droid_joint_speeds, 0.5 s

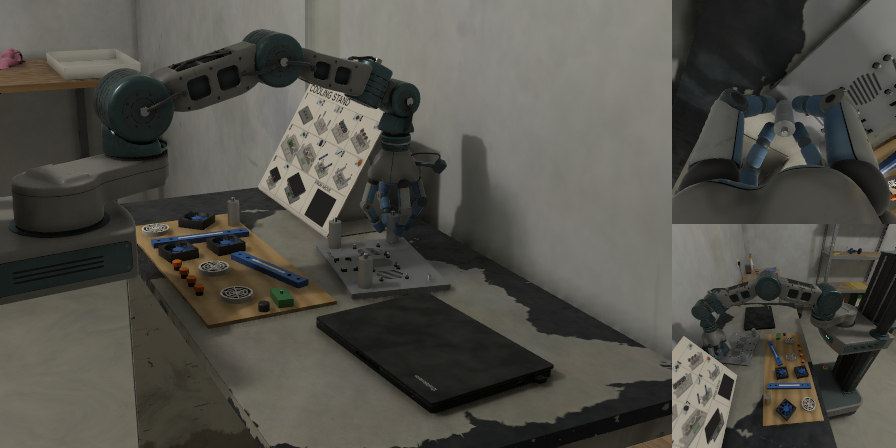R joints -20 24 68 48 0 64 -169, 743 22 56, 0 0 -100, -97 26 0, 35, tips 0 -27 158, 28 0 158, 0 27 158, -27 0 157. Torso joints 577. Base. Camera -310 -1392 641, 51 80 -32, 84 -54 1

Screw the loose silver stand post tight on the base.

[-0.01, 0.02, 0.01, -0.02, 0.00, 0.01, 0.30, 0.85, 0.000, 0.009, -0.001, -0.012, 0.000, 0.000, 0.000, -0.013, -0.002, 0.008, 0.000, 0.000, 0.000, 0.000, 0.000, 0.000]
